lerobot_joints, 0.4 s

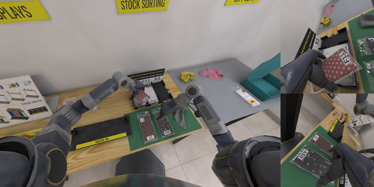R joints 66 39 -78 101 77 -99 -75, 355 -164 78, 0 0 -100, -27 96 0, 72, tips 15 -12 123, 15 104 124, 6 44 74, -10 40 66, -22 39 59. L joints 28 54 -75 86 51 -63 3, 528 11 96, 0 1 -100, -68 74 1, 60, tips 15 4 125, 15 -97 126, 6 -45 62, -10 -42 56, -22 -42 51. Torso joints 603. Base. Head 0 53. Camera 108 0 656, 60 0 -80, 0 -100 0
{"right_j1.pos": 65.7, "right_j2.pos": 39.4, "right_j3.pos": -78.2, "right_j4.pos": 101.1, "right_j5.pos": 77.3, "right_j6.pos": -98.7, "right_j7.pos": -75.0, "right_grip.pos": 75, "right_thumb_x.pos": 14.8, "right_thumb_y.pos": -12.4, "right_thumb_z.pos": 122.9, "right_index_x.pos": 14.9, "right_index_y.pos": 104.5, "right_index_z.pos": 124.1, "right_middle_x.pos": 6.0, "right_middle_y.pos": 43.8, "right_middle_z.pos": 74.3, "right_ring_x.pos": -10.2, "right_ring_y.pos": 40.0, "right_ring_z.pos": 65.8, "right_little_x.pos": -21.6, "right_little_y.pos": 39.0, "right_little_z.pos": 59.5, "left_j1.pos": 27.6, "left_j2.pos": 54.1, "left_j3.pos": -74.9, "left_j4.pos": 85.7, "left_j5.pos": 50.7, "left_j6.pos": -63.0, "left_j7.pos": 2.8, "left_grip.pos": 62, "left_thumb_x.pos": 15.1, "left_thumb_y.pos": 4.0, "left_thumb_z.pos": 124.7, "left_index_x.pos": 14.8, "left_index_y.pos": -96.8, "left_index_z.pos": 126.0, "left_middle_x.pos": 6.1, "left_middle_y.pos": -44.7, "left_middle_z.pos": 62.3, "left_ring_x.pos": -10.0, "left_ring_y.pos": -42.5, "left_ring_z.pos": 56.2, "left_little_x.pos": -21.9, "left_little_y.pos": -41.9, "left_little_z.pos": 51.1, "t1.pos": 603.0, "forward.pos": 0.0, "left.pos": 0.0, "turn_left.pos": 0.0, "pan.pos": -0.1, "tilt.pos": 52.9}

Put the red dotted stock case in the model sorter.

{"right_j1.pos": 65.8, "right_j2.pos": 39.4, "right_j3.pos": -78.2, "right_j4.pos": 101.2, "right_j5.pos": 77.2, "right_j6.pos": -98.7, "right_j7.pos": -75.0, "right_grip.pos": 74, "right_thumb_x.pos": 15.2, "right_thumb_y.pos": -11.9, "right_thumb_z.pos": 123.0, "right_index_x.pos": 14.9, "right_index_y.pos": 104.8, "right_index_z.pos": 124.1, "right_middle_x.pos": 6.0, "right_middle_y.pos": 43.8, "right_middle_z.pos": 74.4, "right_ring_x.pos": -10.3, "right_ring_y.pos": 39.9, "right_ring_z.pos": 65.8, "right_little_x.pos": -21.0, "right_little_y.pos": 39.0, "right_little_z.pos": 59.0, "left_j1.pos": 7.0, "left_j2.pos": 62.0, "left_j3.pos": -68.1, "left_j4.pos": 57.8, "left_j5.pos": 73.8, "left_j6.pos": -59.0, "left_j7.pos": -32.3, "left_grip.pos": 47, "left_thumb_x.pos": 15.1, "left_thumb_y.pos": -2.8, "left_thumb_z.pos": 125.9, "left_index_x.pos": 14.9, "left_index_y.pos": -90.0, "left_index_z.pos": 127.2, "left_middle_x.pos": 6.0, "left_middle_y.pos": -44.7, "left_middle_z.pos": 62.2, "left_ring_x.pos": -10.1, "left_ring_y.pos": -42.6, "left_ring_z.pos": 55.9, "left_little_x.pos": -21.5, "left_little_y.pos": -42.0, "left_little_z.pos": 51.2, "t1.pos": 602.9, "forward.pos": -0.1, "left.pos": 0.1, "turn_left.pos": 0.0, "pan.pos": 0.1, "tilt.pos": 52.9}
